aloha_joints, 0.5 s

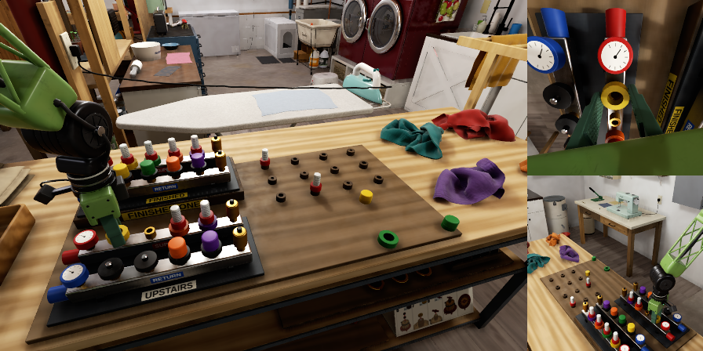R joints -18 25 122 0 33 48, 650 191 935, -1 0 -100, 51 86 -1, 41. Torso joints 552. Base. Camera 459 -259 1367, 71 40 -59, 49 -87 0
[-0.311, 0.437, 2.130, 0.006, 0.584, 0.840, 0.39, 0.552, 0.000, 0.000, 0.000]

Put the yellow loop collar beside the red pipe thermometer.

[-0.309, 0.451, 2.141, 0.019, 0.557, 0.827, 0.49, 0.552, 0.000, 0.000, 0.000]
